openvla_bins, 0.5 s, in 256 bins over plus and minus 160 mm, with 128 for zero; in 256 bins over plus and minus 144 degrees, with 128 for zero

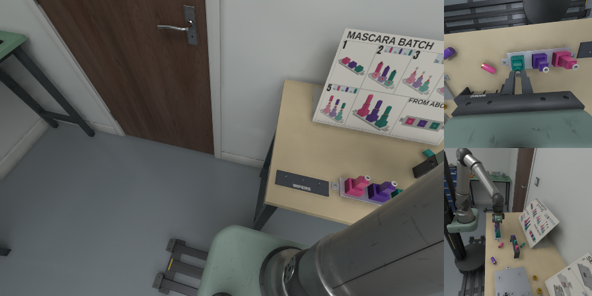R 516 94 523, 1 54 84, -96 -22 14, 12. Base. Camera 1458, 0 -53 -85

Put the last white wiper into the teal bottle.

128 133 136 128 128 128 0 128 128 128
